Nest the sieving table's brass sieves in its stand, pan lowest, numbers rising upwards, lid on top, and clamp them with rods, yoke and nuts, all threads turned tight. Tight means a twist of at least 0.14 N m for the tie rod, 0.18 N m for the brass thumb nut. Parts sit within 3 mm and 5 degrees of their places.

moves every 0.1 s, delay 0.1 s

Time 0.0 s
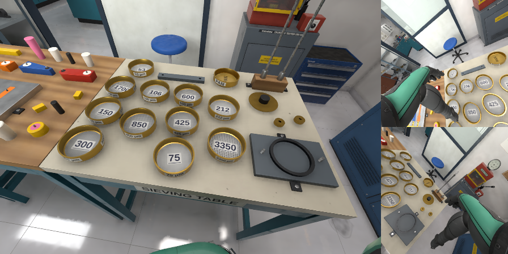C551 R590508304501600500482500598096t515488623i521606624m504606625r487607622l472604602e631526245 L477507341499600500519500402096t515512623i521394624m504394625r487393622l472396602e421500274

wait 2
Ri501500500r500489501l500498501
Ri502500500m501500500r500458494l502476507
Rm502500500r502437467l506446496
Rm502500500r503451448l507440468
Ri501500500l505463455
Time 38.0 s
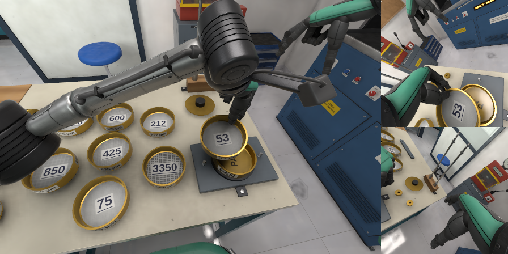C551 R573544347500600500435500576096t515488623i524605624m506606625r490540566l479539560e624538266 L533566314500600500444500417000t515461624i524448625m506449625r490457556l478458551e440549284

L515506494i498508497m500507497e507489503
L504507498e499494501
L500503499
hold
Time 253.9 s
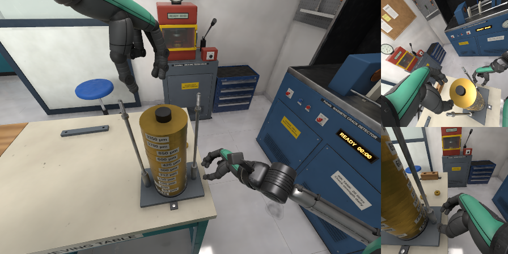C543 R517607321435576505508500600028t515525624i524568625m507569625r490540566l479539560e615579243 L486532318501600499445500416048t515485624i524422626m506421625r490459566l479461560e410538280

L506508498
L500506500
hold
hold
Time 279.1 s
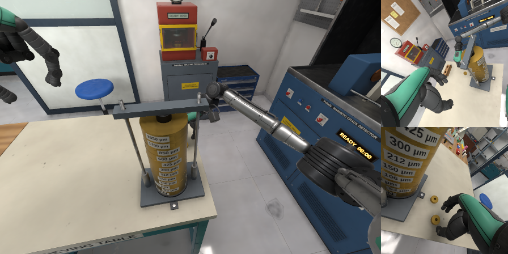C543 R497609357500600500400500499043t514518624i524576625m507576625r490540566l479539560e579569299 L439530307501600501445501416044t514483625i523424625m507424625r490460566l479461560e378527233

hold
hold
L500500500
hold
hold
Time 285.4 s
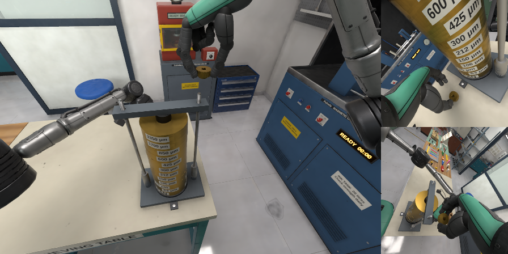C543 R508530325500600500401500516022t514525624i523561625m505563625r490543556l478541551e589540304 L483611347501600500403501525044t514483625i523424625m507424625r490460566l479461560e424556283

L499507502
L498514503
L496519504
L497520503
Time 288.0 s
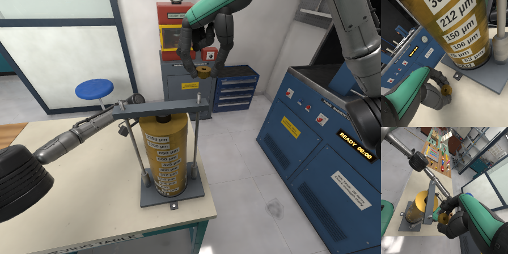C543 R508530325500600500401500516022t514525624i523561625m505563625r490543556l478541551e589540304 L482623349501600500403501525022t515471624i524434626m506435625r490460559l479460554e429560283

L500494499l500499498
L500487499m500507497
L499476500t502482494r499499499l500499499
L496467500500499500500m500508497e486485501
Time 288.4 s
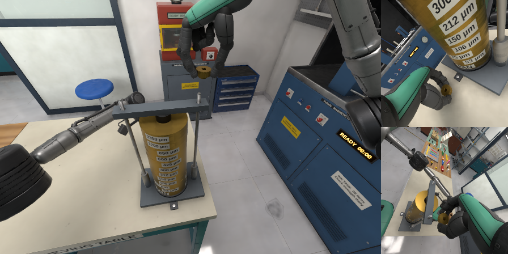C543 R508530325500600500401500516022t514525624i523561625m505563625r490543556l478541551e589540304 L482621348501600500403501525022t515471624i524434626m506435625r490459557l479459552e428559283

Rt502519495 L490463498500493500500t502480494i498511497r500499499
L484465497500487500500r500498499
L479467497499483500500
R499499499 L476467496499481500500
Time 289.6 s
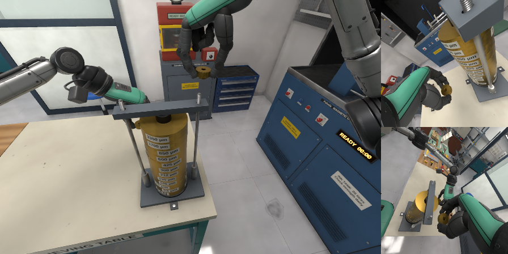C543 R508530325500600500401500516022t514525624i523561625m505563625r490543556l478541551e589540304 L464579340501600500409501459022t515471624i524434626m506435625r490457556l478458551e394543265

L491464484499480500500
L492464484499481500500
L492464484499481500500
L492465484499481500500e492482488
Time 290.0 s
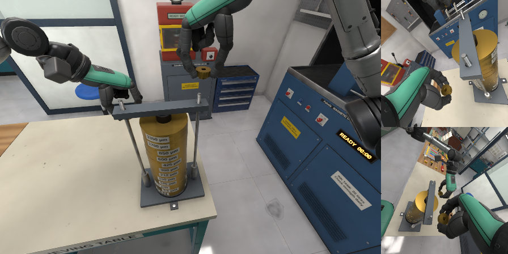C543 R508530325500600500401500516022t514525624i523561625m505563625r490543556l478541551e589540305 L460564334501600500424501435022t515471624i524434626m506435625r490457556l478458551e388537258

L494469486499480500500e494482490
L497472486499480500500e496485493
L500468482500481500500e498482494
L503463477499481500500e499481496
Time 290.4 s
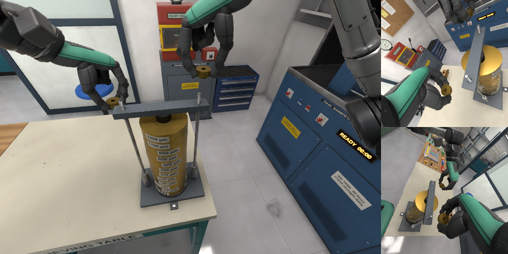C543 R508529325500600500401500516022t514525624i523561625m505563625r490543556l478541551e589540305 L458550327501600500446500416022t515471624i524434626m506435625r490457556l478458551e385529253

L507463475499480500500
L510469476499481500500
L511476481499484500500
L511485487499488501500
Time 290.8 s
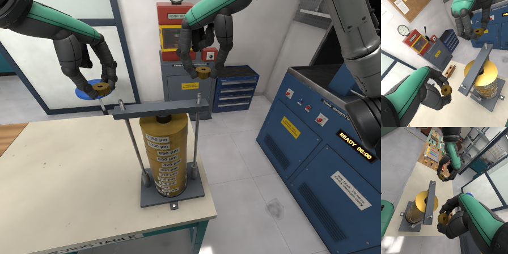C543 R508530325500600500401500516022t514525624i523561625m505563625r490543556l478541551e589540305 L460535318501600500473501404022t515471624i524434626m506435625r490457556l478458551e386521253

L511495493499493501500
L510502498
L506504500
hold
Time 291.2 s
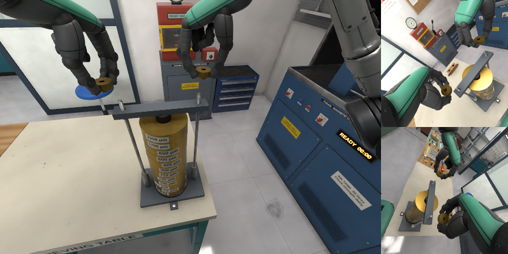C543 R508530325500600500401500516022t514525624i523561625m505563625r490543556l478541551e589540305 L465532314500600500484500401022t515471624i524434626m506435625r490457556l478458551e389517257

hold
hold
hold
R500501498 L502500499
R499502495 L504500499
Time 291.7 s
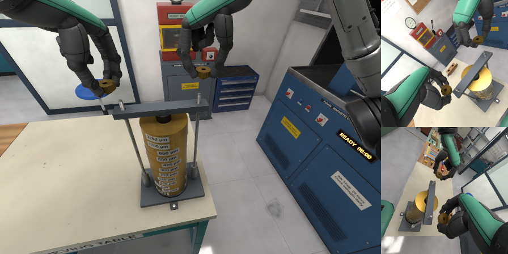C543 R508530325500600500401500516022t514525624i523561625m505563625r490543556l478541551e589540305 L465533314500600500484500401022t515471624i524434626m506435625r490457556l478458551e389517257

R497504491 L506502499
R497506488 L508503499
R497508488 L509504499
R497507489 L507504499
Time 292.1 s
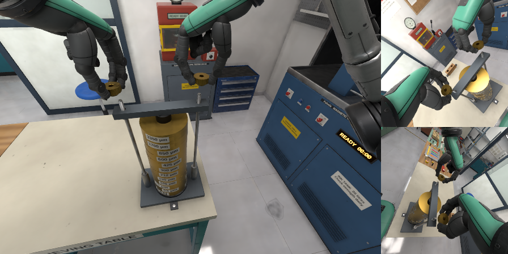C543 R507532321500600500401500516022t514525624i523561625m505563625r490543556l478541551e590541304 L468534314500600500484500401022t515471624i524434626m506435625r490457556l478458551e390517258

R498506493m501491497 L504504499
R499505497 L501504499
R500504499 L500503500
R500503500 L500503500
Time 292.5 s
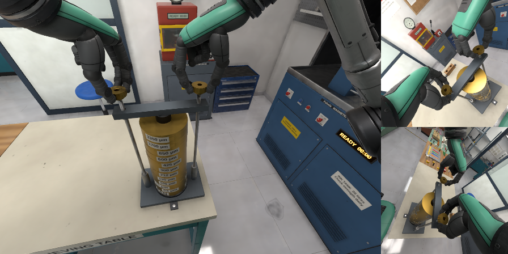C543 R506535319500600500401500516022t514526624i524561625m507564625r490543556l478541551e591543303 L469536314500600500484500401022t515471624i524434626m506435625r490457556l478458551e391518260

R499502501 L500502501
R499501502 L499501501
R498500500 L498500500
R498500498 L498500498
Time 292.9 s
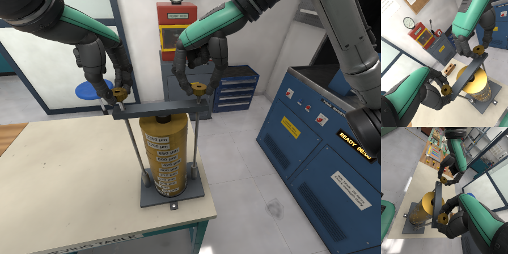C543 R506536320500600500401500516022t514525624i524561625m507564625r490543556l478541551e591544303 L469537314500600500484500401022t515471624i524434626m506435625r490457556l478458551e391518259

R499500497t503520494m499491496 L500500497
R501500497 L501500497
R502499498 L503500498t503480494i498512496
R503499499 L503500500
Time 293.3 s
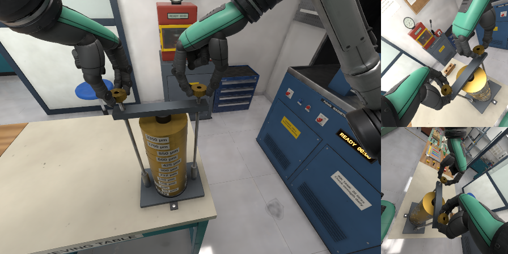C543 R506536319500600500401500516022t515526624i524561625m506564625r490543556l478541551e591544303 L469537313500600500484500401022t515471624i524434626m506435625r490457556l478458551e391518259

R502499501 L502500502
R501499503 L501500502
R499500503 L499500502
R497500501 L497500501
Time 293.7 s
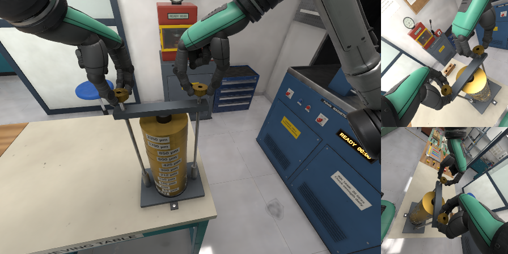C543 R507536320500600500401500516022t516526624i524562625m506564625r490543556l478541551e592544303 L470537314500600500484500401022t515471624i524434625m506435625r490457556l478458551e391518260

R498501499 L498501500
R500502498 L500502499
hold
L500500499
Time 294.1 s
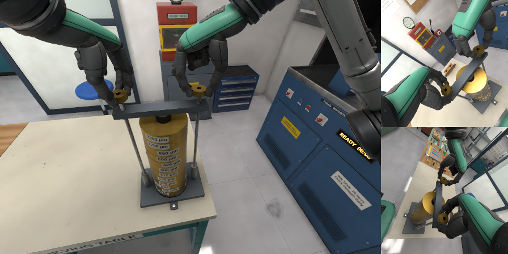C543 R506537319500600500401500516022t516526624i524561625m506564625r490543556l478541551e592544303 L470538314500600500484500401022t516471624i524434625m506436625r490457556l478458551e391519259

L500499499
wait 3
R500503500 L500503499
R500506499 L500506499t501480494m500507498
R500508499 L500507500
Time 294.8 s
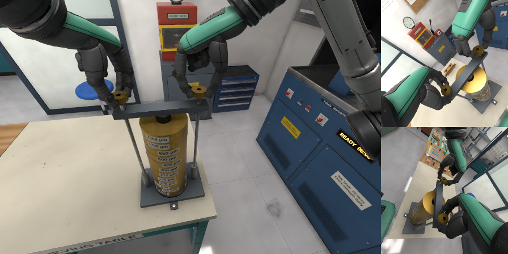C543 R506538319500600500401500516022t516526624i524561625m506564625r490543556l478541551e592545302 L470539314500600500484500401022t516471624i524434625m506435625r490457556l478458551e390519259

R500507500500502500500 L500507500500501500500
R500505500500508500500 L500505500500508500500
R500503500500515500500t501518495m500490496 L500503500501515500500e493506492
R499503500500519500500e507494497 L500501500501519499500
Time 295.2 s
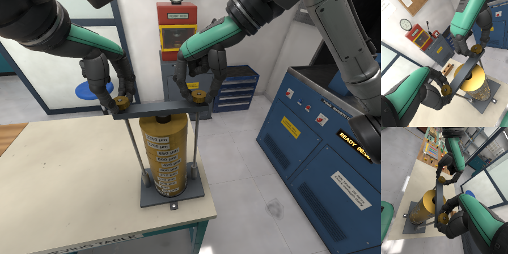C543 R506540319499600500404499527021t515526624i524561625m506564625r490543556l478541551e594545301 L470541314500600500473500404022t515471624i524434625m506435625r490457556l478458551e389521258

R499502500500521500500 L500501500500521499500
R500502500500521500500t502519495i499493498 L500501501500521500500
R500501500500519500500 L500500501500518500500
R500498500500511499500 L500497500500511500500
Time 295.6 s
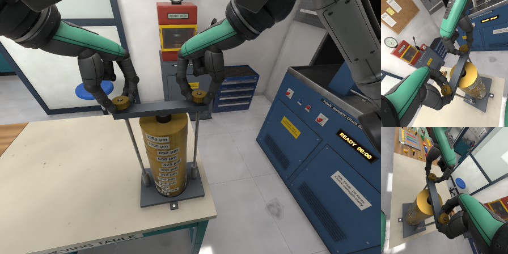C543 R506540319499600500416499554021t514526624i524560625m507564625r490543556l478541551e596543301 L470541314500600500447500415022t515471624i524434625m506435625r490457556l478458551e387525256

R500495500499504499500 L500494500
hold
hold
L500495499
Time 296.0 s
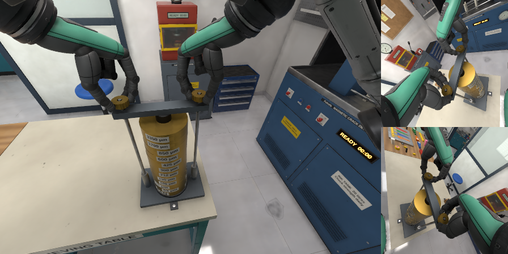C543 R506539319500600499418500557021t515526624i524561625m507564625r490543556l478541551e595542301 L470541314500600500444500417022t515472625i524434625m506436625r490457556l478458551e387525255

hold
Rt501514496i499494498m499492497 Lt501484496i499509498m500506498
R502499500t500505499i500498499m500497499 L501497499t500495499i500503499m500502499
R502501500t500499500i500501500m500501500 L500498497t500501500i500499500m500499500
R493502503t500499500i500501500m500501500 L496499490t500501500
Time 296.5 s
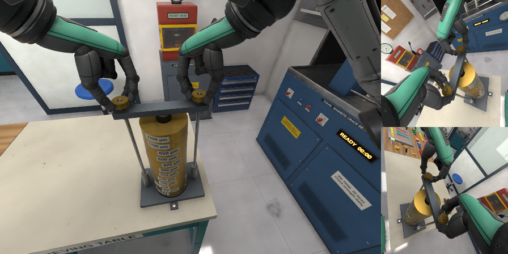C543 R507539319499600500418500557023t515526624i524561625m507565626r490543556l478541551e595542301 L470541314501600500444501417023t515473625i524434625m506435626r490457556l478458551e387525255

R484502504t500498500i499502500m500502500 L494500483t500502500i499498500m500499500
R483501491t500500499i500503500m500503500 L506502479t500503500m500501499
R488500477t500503499i500507500m500506500r500499501l500499501 L518502481t500506500i499500499m500503498r500501501l500501501
R505499474t501505499i500508500r500497503l501498503 L521502501m501508496r500501502e513493519
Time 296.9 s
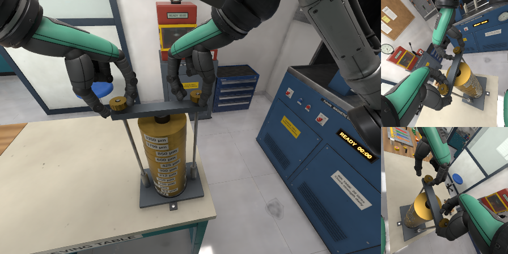C543 R502540317500600499418500557033t515519624i524564625m507568626r490542556l478541551e591541303 L471540308501600501444501417034t515475625i524430626m506422628r490457556l478458551e385525252

R522499482t500501500r500498506l501498505 L514500524t500503500i500499500m500507497r500502506l501502505e516494522
R528500502t500502501 L500500531m500501499r500501504l501501504
R524501520r500500503 L485501525m500499501r500503504l501502504
R521501531t500501500r500500502l500500502 L472501517t498498499r500502503l501501503
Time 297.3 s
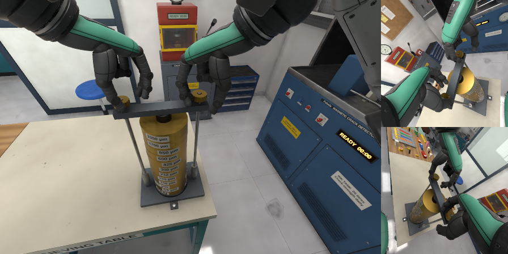C543 R509540314499600500417499556039t515521624i524571625m510580627r490540562l479539556e597542300 L474540317501600500444500417038t520482625i523428625m506430624r490459561l479461555e390523261

R518502533m495487498r500500502 L467501512t492494499r500501503
R500502529500501499500m497486497r500500502l500500502 L476501495t494492499
R479501517i497490499m499496499r500500502 L488500478t499498500r500500502l500500501
R470499497i499498500m501501500r500500502l500500502 L503499472r500499502
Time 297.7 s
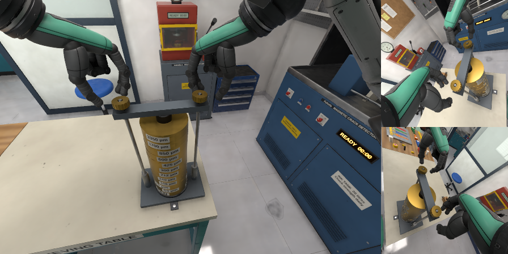C543 R508540325499600499417500556033t515522624i524571625m506569625r490540564l478539558e595543300 L463540315501600500444500417034t514477624i523429625m506428625r490461565l479462558e384526250

R473499480 L516500475l500500501
R482499471r500500501 L529500477l500499501
R490499466t511507501 L533500480i501512499e511490516
R505498470t512513500l501500500 L526500498i500509499
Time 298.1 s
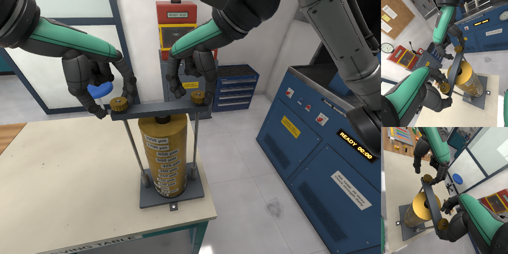C543 R502540317500600500417500556042t510514624i523571625m507572625r490540566l478539560e591542302 L470540308501600500444501417039t514478624i523426626m506421627r490460566l479461559e385525251

R520498481t504505500 L514499523i500501500m500506499
R526500503t500501500 L499500532m500501500
R524501521t498499500 L484501527i500498500
R522501531 L473500518
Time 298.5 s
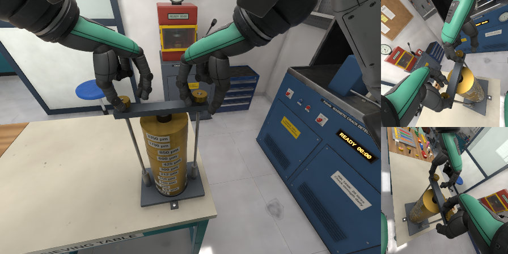C543 R509540314499600500417499555037t516523624i523571625m510579626r490540566l479539560e597543300 L474540317501600500444500417037t520481625i523429626m506429626r490460566l479461560e390523261

R518502534t499499500m496487498 L468500512t491495499
R500502529m497486497 L477501495t495493499
R479501517i498490499m499496499 L488500478t499498500
R470499497i500498499m500501500 L503499472t501500500e493496486
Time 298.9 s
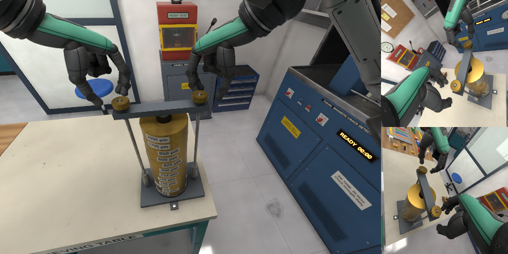C543 R510540325499600499417500556034t515522624i523572626m506570625r490540566l479539560e598544298 L463541317501600500444500417035t514478624i523428625m506429626r490460566l479461560e385526253

R473499481e484494510 L516499475
R482499472i500502500 L528500477
R490498466t511507500 L532499480i501512499
R505498469t513513500 L526500499i500509499m501507498
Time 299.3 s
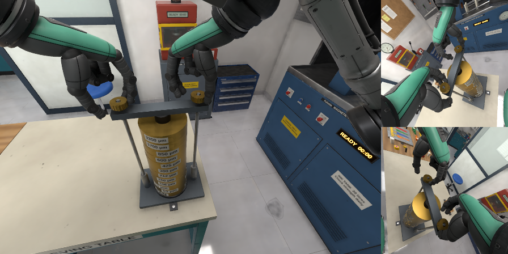C543 R502540318500600500417500556043t510514625i523571625m506571625r490540566l479539560e591542302 L470540308501600500444501417040t515478624i523426626m506421627r490460566l479461560e385524251

R520498481t504506499 L514499523i500502500m500507498
R526501503t500501500 L499500532i500499500m500501499
R524502521t498499500 L485501527
R522501531 L473500518
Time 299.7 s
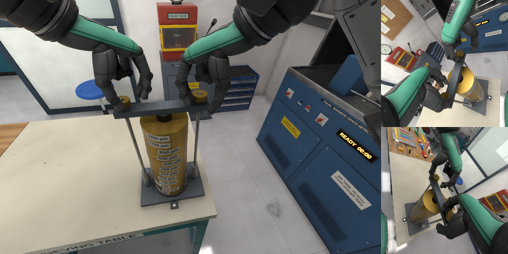C543 R509540315499600500417499555040t516523624i523572625m509583627r490540566l479539560e598543300 L473540317501600499444500417040t523483625i523429625m506429625r490460566l479461560e390524260

R519501534m497488498 L468500511t491494499
R500502529i498492499m498486497 L476501495t494492499
R478501517i499490499m500497499 L488500478t499498500m500500501
R470499497i500498500m500501500 L503499472
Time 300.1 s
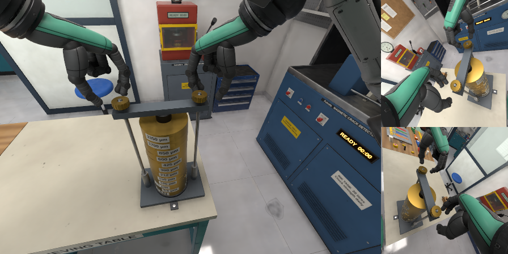C543 R510540325499600499417500556034t515522624i524572625m506570624r490540566l479539560e598543298 L463541317501600500444500417034t514477624i523429625m506428625r490460566l479461560e385526253

R474498481m501502501 L516499476t501501500e502493501
R482499472 L529500477e507490510
R490499466t511507501 L533500480i501512499
R505498469t513513500i500501500 L526500498i501509499m501507498
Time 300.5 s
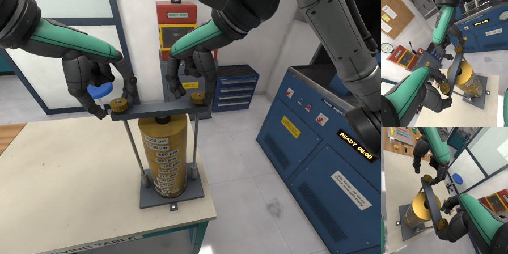C543 R502540318500600500417500556043t510514624i524571625m507572625r490540566l479539560e590542302 L470541308501600500444501417040t514478624i523426625m505421627r490460566l479461560e385524251

R520498481t504506500 L514498523i500501500m501506498
R526500503t499501500 L498500532m500501499
R524501521t498499500 L484501527
R522501531 L473500518t499499500i500499500
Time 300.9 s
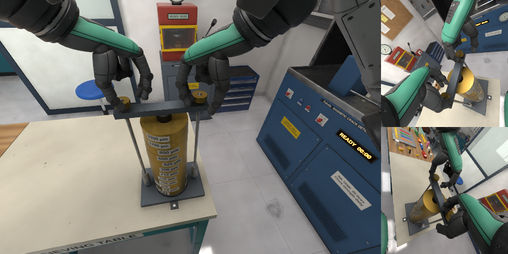C543 R509540314499600500417499555037t516523624i524572625m510578626r490540566l479539560e597543300 L474541316501600499444500417037t520481624i523429625m506429625r490460566l479461560e390523260

R521502534t499499500m496488498 L470501514t492494500m500499501
R518502524i498493499m497486497 L482501508t495493499
Ri498489499m499496499 Lt499498500
R503499500i499497500m500501500 Lt501500500
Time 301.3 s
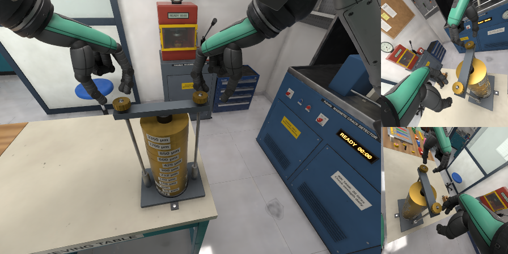C543 R515540323500600500417500556035t515522624i524572625m506570625r490540566l479539560e601544296 L464541320501600500444500417034t514477624i523428625m506428626r490460566l479461560e387526255

hold
Ri500501500
L499500501
R500500501
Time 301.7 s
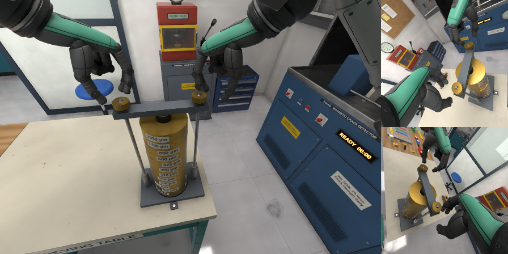C543 R515540324500600500417500556035t515522624i523571625m506572625r490540566l479539560e601544297 L464541320501600500444500417035t515478624i523428625m506428626r490460566l479461560e387526256

R499500501
hold
hold
hold
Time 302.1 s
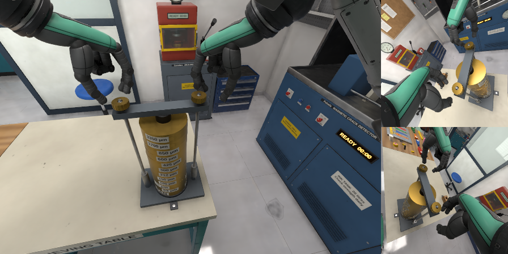C543 R514540324500600500417500556035t515522624i523571625m506572625r490540566l479539560e600544297 L464541320501600500444500417035t515478624i523428625m506428626r490460566l479461560e387526255

hold
R483500505 L495500487
R467500508 L492500474
R465500497 L501500472e492497485
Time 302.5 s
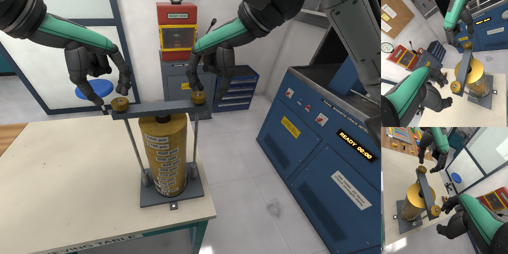C543 R510540325500600500417500556035t515522624i523571625m506572625r490540566l479539560e597544299 L463540317500600500444500417035t515478624i523428625m506428626r490460566l479461560e385526254

R474500482 L516500477
R484499471t505504500 L530500478
R491498465t515509500 L534500479i501512499
R504497467t518515500e510498495 L525500498i501509499m501506498
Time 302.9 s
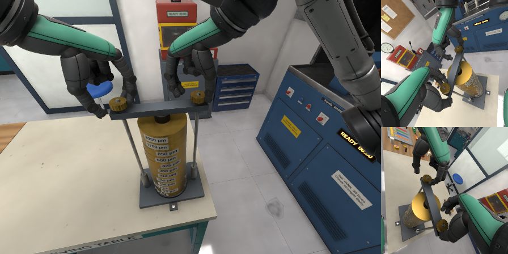C543 R501540318500600499417500556045t507511624i523571625m506572625r490540566l479539560e589543302 L470540308501600500444500417039t515478624i523426625m506422627r490460566l479461560e384523250

R519498480t507508499 L512499523i500502500m500505499
R525500503t499501500 L498500533i500499501m500501500
R525502522 L485501528
R522501530t497498501 L474500518i500499500
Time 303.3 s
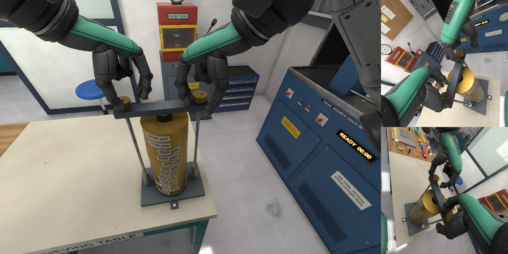C543 R508540314499600500417499556036t517524624i523571625m508577626r490540566l479539560e596543301 L474540317501600500444500417038t520481625i524429626m506429625r490460566l479461560e390523260

R518501532m498489498 L468500511t491494499
R498502528m499489498 L475501495t493491499
R477501517i498492499m500497500 L487500478t499498500
R470499497i500498500m500501501 L503499472e492497485
